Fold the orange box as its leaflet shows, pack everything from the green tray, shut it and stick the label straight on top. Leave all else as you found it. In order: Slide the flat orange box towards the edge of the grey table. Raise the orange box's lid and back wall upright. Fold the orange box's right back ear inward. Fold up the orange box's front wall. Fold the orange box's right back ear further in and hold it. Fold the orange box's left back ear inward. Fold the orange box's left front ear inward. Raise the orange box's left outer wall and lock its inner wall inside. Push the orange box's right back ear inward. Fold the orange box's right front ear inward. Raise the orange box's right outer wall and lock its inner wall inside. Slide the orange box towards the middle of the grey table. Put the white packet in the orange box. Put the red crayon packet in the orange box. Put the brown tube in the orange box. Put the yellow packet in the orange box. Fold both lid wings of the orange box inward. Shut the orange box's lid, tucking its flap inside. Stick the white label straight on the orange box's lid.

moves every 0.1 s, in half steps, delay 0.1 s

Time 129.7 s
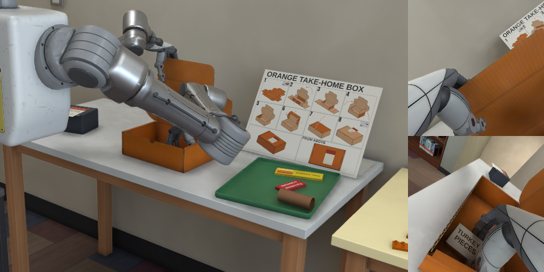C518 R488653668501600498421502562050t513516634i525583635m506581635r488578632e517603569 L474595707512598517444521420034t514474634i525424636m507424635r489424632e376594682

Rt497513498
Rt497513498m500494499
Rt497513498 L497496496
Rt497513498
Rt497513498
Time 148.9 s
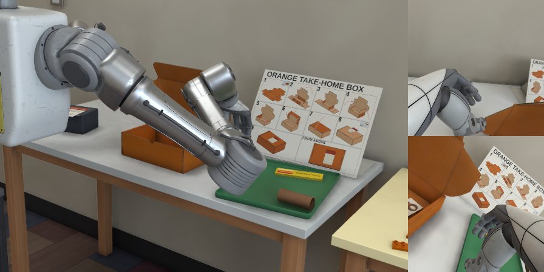C518 R531627630499600500557501582049t513518634i524583635m506584635r489584632e524605525 L443598723564571470460497409033t515474634i525425635m507424635r489423632e322593683

R596498400
R594500401
R594500401
R594500401
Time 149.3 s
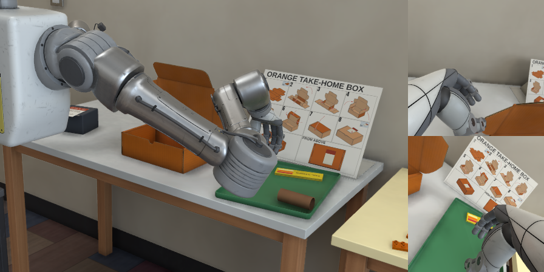C518 R549627613500600500557500582049t513518634i524583635m506584635r489584632e526597508 L443598723564571470460497409033t515474634i525425635m507424635r489423632e322593683

R595498400
R588498408
R554498440
R518498478498500499500
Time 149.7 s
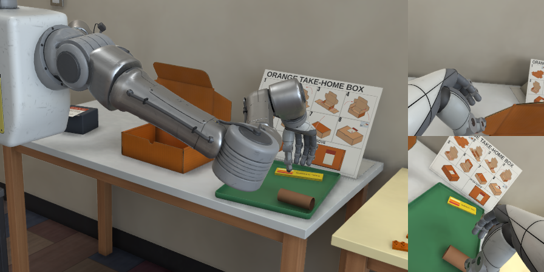C518 R568627593500600500557500582049t513518634i524583635m506584635r489584632e524586490 L443598723564571470460497409033t515474634i525425635m507424635r489423632e322593683

hold
R496498503
R497506501i500501500r500499500
R496546503i500500501
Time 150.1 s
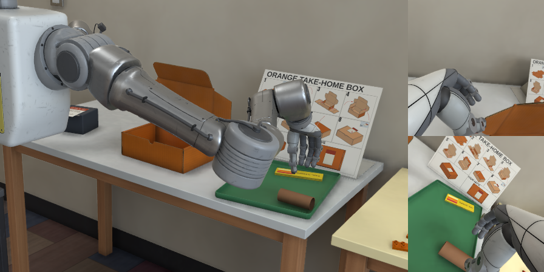C518 R569627593500600499557501582049t513518634i524583635m506584635r489584632e524584489 L443598723564571470460497409033t515474634i525425635m507424635r489423632e322593683

R496588504
R496600504i500499500
R496584503
R497558501
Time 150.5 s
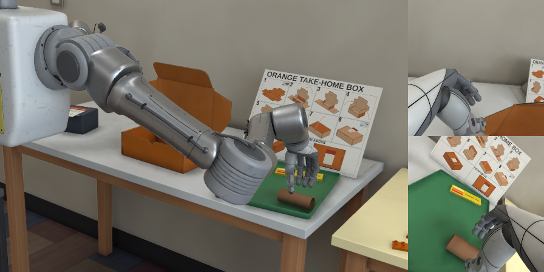C518 R569646594500600499557501582049t513518634i524583635m506584635r489583632e520595491 L443598723564571470460497409033t515474634i525425635m507424635r489423632e322593683

R496538498
R498516499
hold
hold
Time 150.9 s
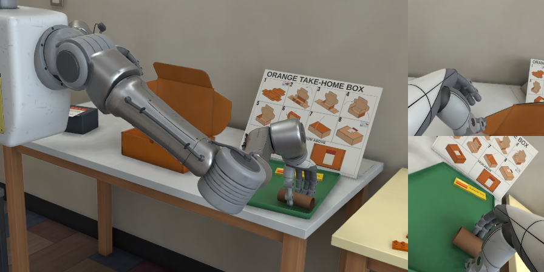C518 R568651594500600499557501582049t513518634i524583635m506584635r489583632e518598492 L443598723564571470460497409033t515474634i525425635m507424635r489423632e322593683

hold
hold
hold
R496496500
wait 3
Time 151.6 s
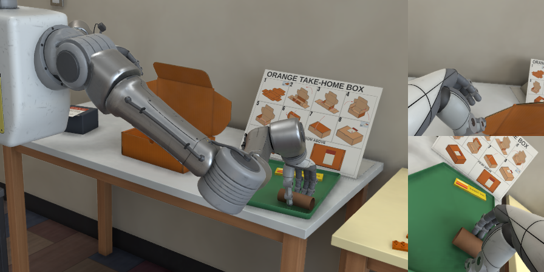C518 R568651594500600499557501582049t513518634i524583635m506584635r489583632e518598492 L443598723564571470460497409033t515474634i525425635m507424635r489423632e322593683

Rt500503500i500497500m500497500r500496500
Rt501504500i500495500m500496500r500495500
Rt501504500m500496500r500495500
Rt501504500i500495500m500496500r500494500
Ri500495500m500496500r500494500
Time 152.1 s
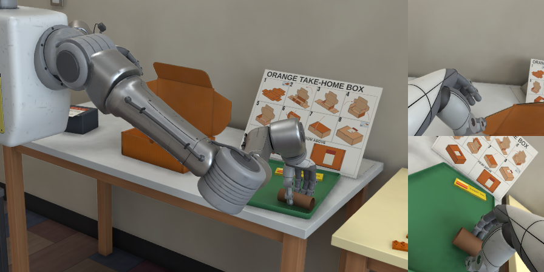C518 R568651594500600499557501582039t514523634i524577635m506579635r489577632e518598492 L443598723564571470460497409033t515474634i525425635m507424635r489423632e322593683

Rt500503500i500495500m500496500r500494500
Rt500503500i500495500m500496500r500494500
Rt500499500i501500500m500496500r500499500
Ri500501500m500496500
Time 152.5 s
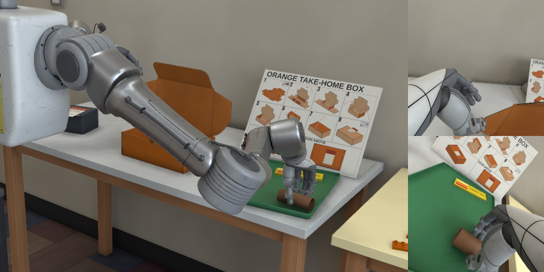C518 R568651594500600499557501582034t514523634i525573636m506573635r489572632e518598492 L443598723564571470460497409033t515474634i525425635m507424635r489423632e322593683

Rm500496500
Rt500501500i500499500m500501500r500499499
Rt501507499i500496499m500500499r500498499
Rt501511498i500494498m500499499
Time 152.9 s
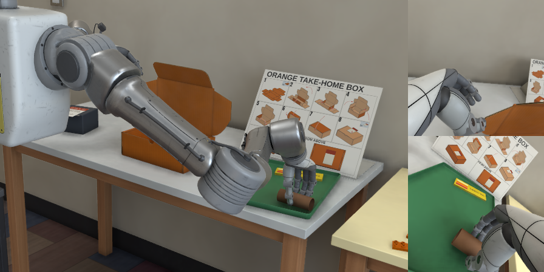C518 R568651594500600499557501582033t514523634i525573635m506573635r489571631e518598492 L443598723564571470460497409033t515474634i525425635m507424635r489423632e322593683

Rt501512498i499494498m500497499
R498492499t501511498
R498480499t500510498m500497499
R498460499t500510498i500494499r500498500
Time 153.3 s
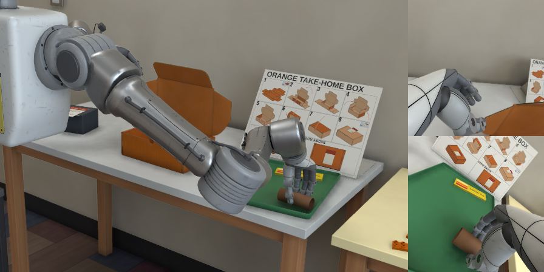C518 R568650594500600499557501582030t514525634i524572635m506572635r489571631e518598492 L443598723564571470460497409033t515474634i525425635m507424635r489423632e322593683

R498438499t500509498
R497440501t500509498
R497466501t500509499r500497499
R498490499t500510499
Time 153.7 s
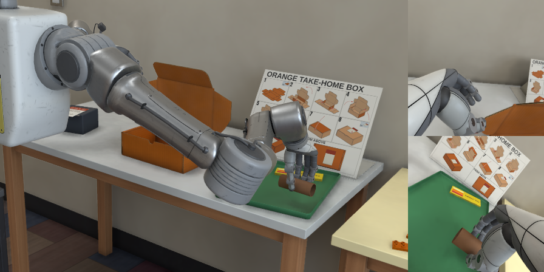C518 R568640594500600499557500582030t514525634i525571635m506572635r489571631e521592491 L443598723564571470460497409033t515474634i525425635m507424635r489423632e322593683

Rt500510499
Rt500510498i499495499m500498500r500498500
Rt500510498
R498492499t500510498
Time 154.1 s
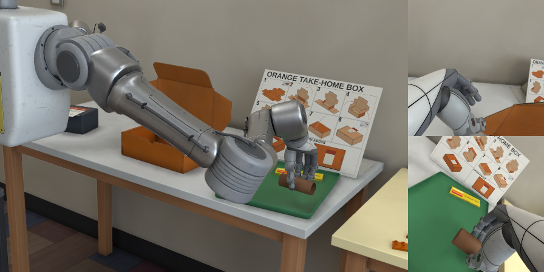C518 R568640594500600499557501582030t514525634i525572635m506572635r489571632e521592491 L443598723564571470460497409033t515474634i525425635m507424635r489423632e322593683

R495466502t500510498m500497499r500497499
R489442508t500510498
R475444523t500510498
R458460539t500510498
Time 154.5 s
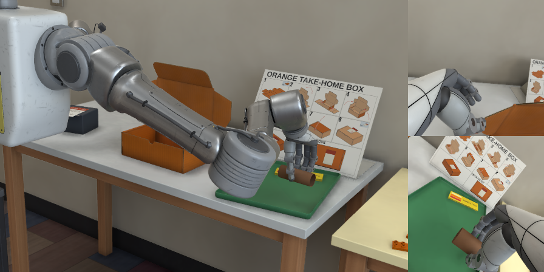C518 R567632595500600499557500582030t514525634i525572635m506571635r489570631e523589491 L443598723564571470460497409033t515474634i525425635m507424635r489423632e322593683

R438474563t499510498
R421482579t499510498
R406486594t499510498
R399484600t499510498
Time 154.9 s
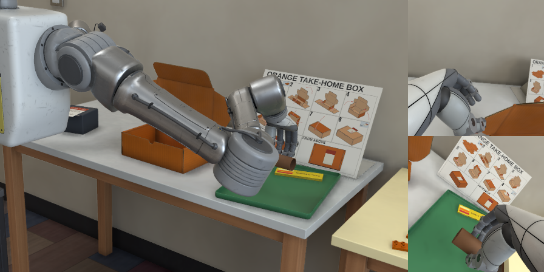C518 R553628609500600499557501582030t514525634i525572635m506571635r489570631e525592500 L443598723564571470460497409033t515474634i525425635m507424635r489423632e322593683

R396482602t499510498
R396484602t499510498
R396488600t499510498
R395490600t499510498
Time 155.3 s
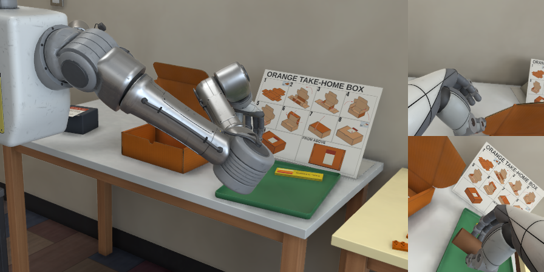C518 R532625630500600499557501582030t514525634i525572635m506571635r489570631e526601522 L443598723564571470460497409033t515474634i525425635m507424635r489423632e322593683

R395494600501500503500t499510498
R395498600t499510498
R394500597t499510498
R394502597t499510498
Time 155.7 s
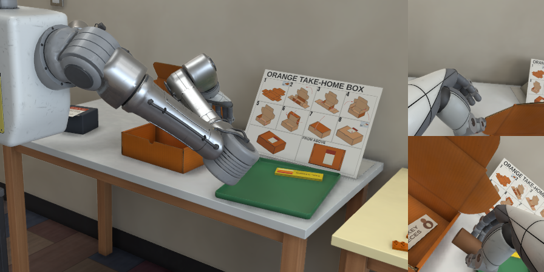C518 R510624651499600499557501582030t514525634i525572635m506571635r489570631e521608549 L443598723564571470460497409033t515474634i525425635m507424635r489423632e322593683

R394504597t499510498e448504619
R394504597501500498500t499510498e442496616
R394502597t499510498e434494610
R397502594t498510498e429490603
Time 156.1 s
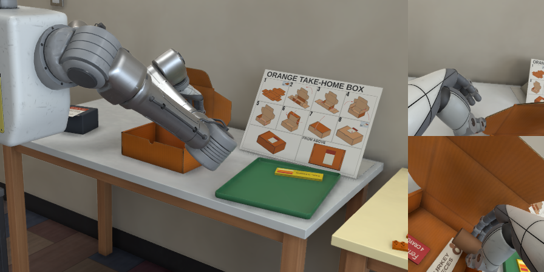C518 R485625674500600499557501582030t514525634i525572635m506571635r489570631e506609580 L443598724564571470460497409033t515474634i525425635m507424635r489423632e322593683

R410502582t498510498e434488588
R426506568t498510498e444488568
R448520546504500500500t498510498
R469536527t498510498
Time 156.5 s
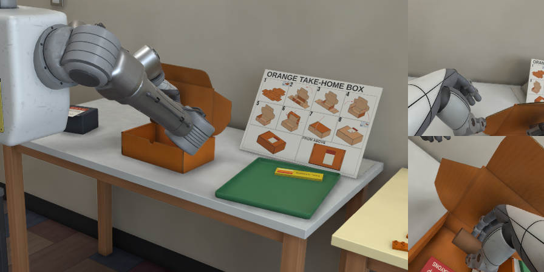C518 R470627688500600499557501582030t514525634i525572635m506571635r489570631e496607593 L443598724564571470460497409033t515474634i525425635m507424635r489423632e322593683

R488558510507500499500t498510498
R499578502508500497500t498510498
R504584497509500496500t498510498
R502574496506500496500t498510498e494526477
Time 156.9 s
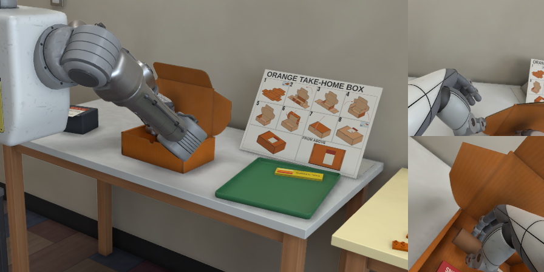C518 R467640691502600503557497582030t514525634i525572635m506571635r489570631e491611592 L443598723564571470460497409033t515474634i525425635m507424635r489423632e322593683

R500554496504500497500t498510498
R502536496t498510498
R502516496t498510498
Rt498510498i500495499
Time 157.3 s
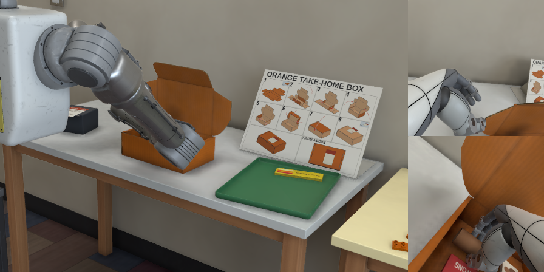C518 R468651691504600505557494582030t514525634i525572635m506571635r489570631e489615588 L443598724564571470460497409033t515474634i525425635m507424635r489423632e322593683

Rt498510498m500498500
R501498498t498510498
Rt498508498i500496499r500498499
Rt499503500i500499500m500499500r500499500
Rt500499500i500501500m500500499r500501500
Rm500501500
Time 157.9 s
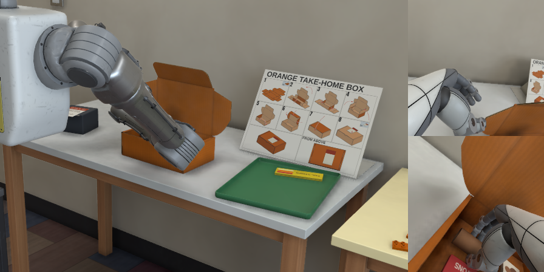C518 R468651691504600505557494582031t514524634i525572635m506572635r489571631e489615588 L443598724564571470460497409033t515474634i525425635m507424635r489423632e322593683

Ri500501500m500501500r500501500
Rt500500499i500501500m500502500r500501500
Rt500498500i500503500m500503500r500503500
Rt499495500i500507500m500507500r500507500
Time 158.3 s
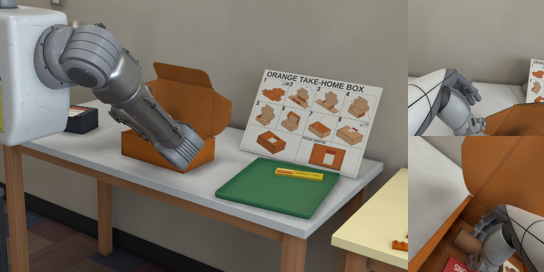C518 R468651691504600505557494582035t514523634i525574635m506574635r489572631e489615588 L443598724564571470460497409033t515474634i525425635m507424635r489423632e322593683

Rt499496500r500508500
Rt500498500
R499494497t500501500
R499474497t500502500
